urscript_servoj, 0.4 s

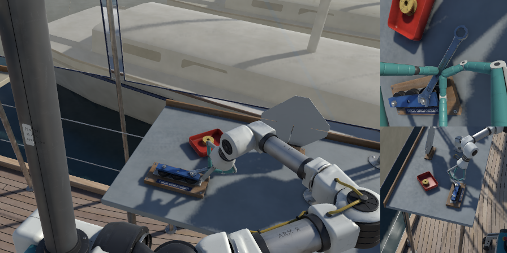R joints 116 62 -110 111 -89 55 11, 590 -163 26, 37 30 -88, -69 -54 -47, 4, tips 0 -17 167, 4 0 166, -4 1 166. Torso joints 244. Camera -216 -291 855, 77 20 -61, 28 -96 4
servoj([2.0171, 1.0737, -1.9278, 1.9315, -1.5558, 0.9554, 0.1946])
rq_move(249)
set_thumb([0.000, -0.017, 0.167])
set_index([0.004, 0.000, 0.166])
set_middle([-0.004, 0.001, 0.166])
set_torso([0.244])

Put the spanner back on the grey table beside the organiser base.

servoj([2.0296, 1.0682, -1.9474, 1.9072, -1.5368, 0.9464, 0.1679])
rq_move(244)
set_thumb([0.000, -0.001, 0.157])
set_index([-0.014, -0.008, 0.154])
set_middle([0.013, -0.007, 0.155])
